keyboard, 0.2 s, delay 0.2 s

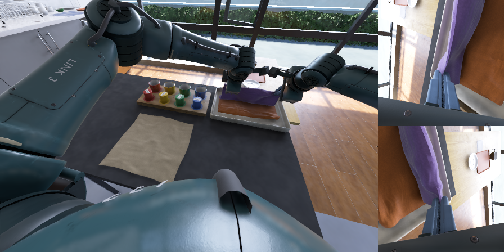R 368 304 451, 17 74 65, 19 -67 72, 2. L 183 303 499, 17 74 65, -19 67 -72, 2. Base. Head 14 49. Camera 1175, 0 75 66, 100 0 0

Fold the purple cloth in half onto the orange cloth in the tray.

R> a3 f9 s10 i1 x2 L> a3 f9 s10 x2
